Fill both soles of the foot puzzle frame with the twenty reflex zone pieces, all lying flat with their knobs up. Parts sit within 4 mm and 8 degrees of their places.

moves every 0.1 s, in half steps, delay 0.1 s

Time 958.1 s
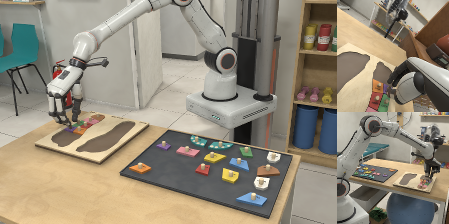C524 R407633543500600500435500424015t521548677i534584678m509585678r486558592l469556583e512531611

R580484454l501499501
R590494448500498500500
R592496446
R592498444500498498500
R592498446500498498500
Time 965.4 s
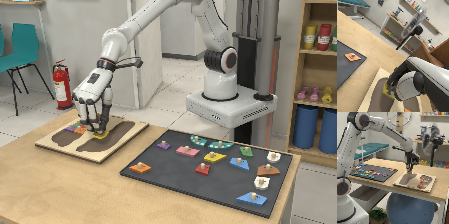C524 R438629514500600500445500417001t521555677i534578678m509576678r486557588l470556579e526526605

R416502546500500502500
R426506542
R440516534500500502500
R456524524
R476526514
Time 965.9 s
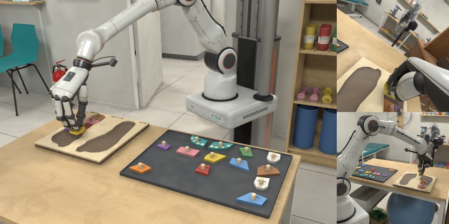C524 R416631525500600500445500416001t521555677i534578678m509576678r486557588l470556579e514532606

R492520506500500502500
R500510502
hold
hold
hold
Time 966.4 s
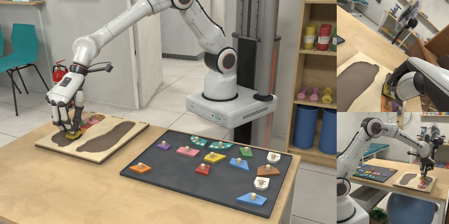C524 R413636527499600500445500416001t521555677i534578678m509576678r486557588l470556579e511534605

hold
hold
hold
R504498500
hold
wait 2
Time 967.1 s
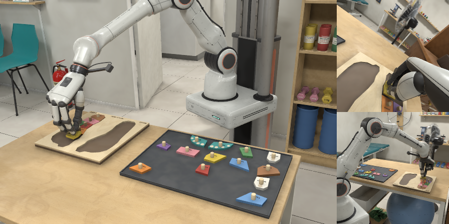C524 R413636527499600500445499416001t521555677i534578678m509576678r486557588l470556579e511533605

R500502504496498498500
R498504506492498496500
R498508506
R500510504t500503499i500497499r500501499
R502510502500502500500t500501500i500499500m500499500r500500499
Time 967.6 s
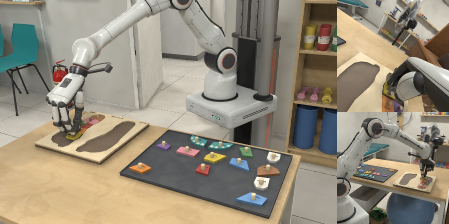C524 R413637527501600496446498416001t521555677i534578678m509576678r486557588l470556579e510534606

R504506502t500499500i500501500m500501500r500499500
Rt500499500i499502500m500502500r500500501
R502498502t500498500i500502500m500503500
Rt500498500i500503500m500503500
Rt500495500i500505500m500506500r500500501l500500501
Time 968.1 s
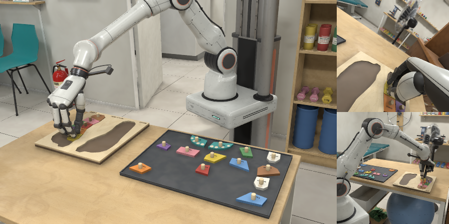C524 R413639528501600497445498416005t521553677i534580679m509578678r486557588l470556579e510534606

Ri500503500r500500503l500500502
Rl500500502
R502488502t500499500r500500503l500500502
R504478502r500500503l501500502
R514464496500502500500i500501500m500501500l501500502
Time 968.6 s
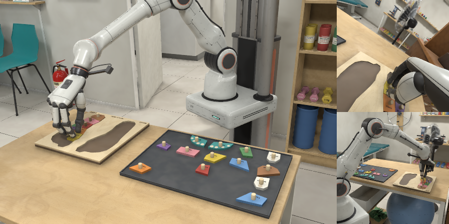C524 R413637528501600497445498416014t521549677i534584679m509584678r486557592l469556582e510534606

R528458490l501500502
R552464482500504500500
R576478474500504500500
R594488466500504500500
R600496464502504500500
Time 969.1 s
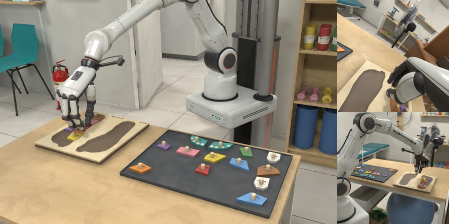C524 R427629523501600496442497418015t521548677i534585679m509585678r486557594l470556584e519528607

R600498464502504500500
R600498462502504500500
R600498464502504498500
R600498464500504498500
R600498464500504498500
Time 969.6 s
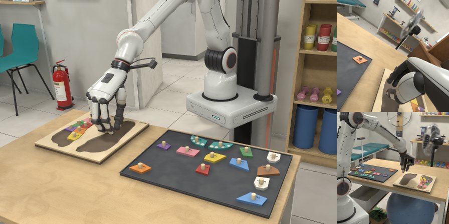C524 R454629513500600498439498421015t521548677i534585679m509585678r486557594l470556584e535522609

R602498464500504498500
R602498464500504498500
R602498464500506498500
R600498464502506498500
R600498464502504498500
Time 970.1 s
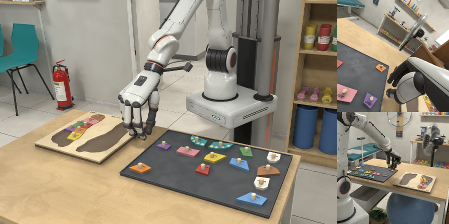C524 R481629502499600498435498424015t521548677i534585679m509585678r486557594l470556584e545519612

R602500464500504498500
R600500466500504498500
R602498464500504498500
R600498464502504498500
R600500466502504498500
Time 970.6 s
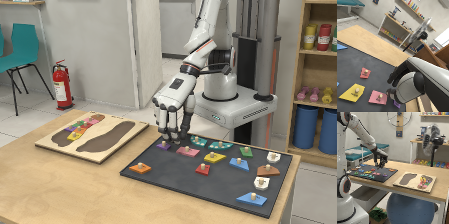C524 R509629492499600499432498427015t521548677i534585679m509585678r486557594l470556584e551519610

R600500466500504498500
R598500466500504498500
R598498466500504498500
R592502468502504498500
R584504470502504498500
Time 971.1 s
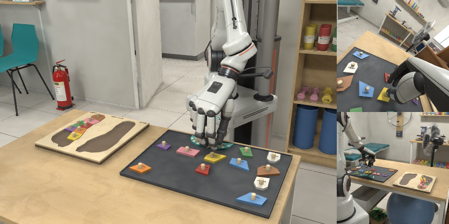C524 R536629482499600499428499430015t521548677i534585679m509585678r486557594l470556584e556520604

R568508476
R554512482500502498500
R534516490
R518518496
R506512500
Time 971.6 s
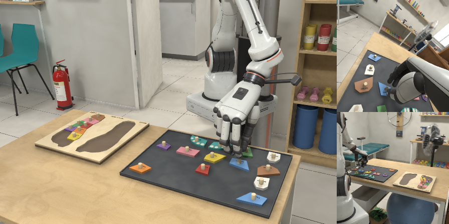C524 R551633477499600500426500432015t521548677i534585679m509585678r486557594l470556584e561523596

hold
hold
hold
hold
R498498502
R496498502
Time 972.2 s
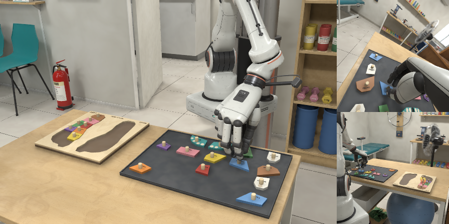C524 R551634476500600500426500432015t521548677i534585679m509585678r486557594l470556584e561524595

hold
hold
hold
R500512500
R502524500t500504500i500495500m500496500
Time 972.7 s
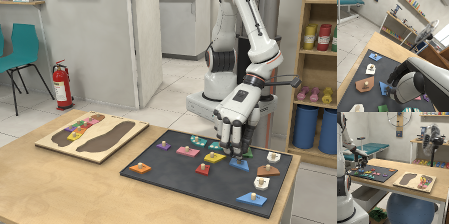C524 R551634476500600500426500432015t521548677i534585679m509585678r486557594l470556584e561524595

R500526502t500507500i500493500m500494500
R500518502i500493499m500494499
Rt500506499i500492499m500494499
R500502502t500502499i499498499m500499499
Rt501504498i499499499m500499499r500500498l500500499
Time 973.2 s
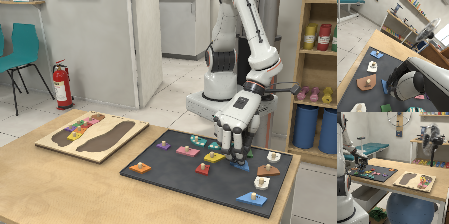C524 R551639476500600500427500432002t521554677i534576678m509578678r486557594l470556584e562525592

R500498502r499500496l500500497
R498486502l500500496
R496474504r500501496
R484462508
R470456514
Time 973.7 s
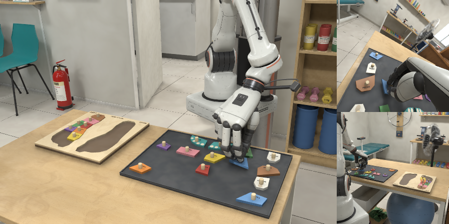C524 R550636477500600500426500432002t521555676i534577678m509579678r486558589l470556580e561524594

R444462524t500503500i500498500l501501499
R420474532500502500500
R404486536
R400494540500502500500
R400498540500502502500
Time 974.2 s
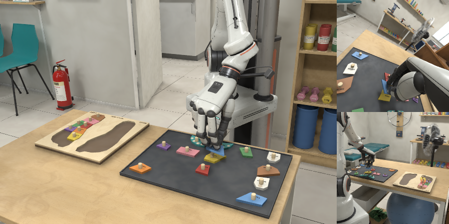C524 R531629484500600500426500433002t521555677i534577678m509579678r486558588l470557579e557521603

R400498540500502502500
R400498540500504502500
R400498542
R398498542
R398496540500502502500
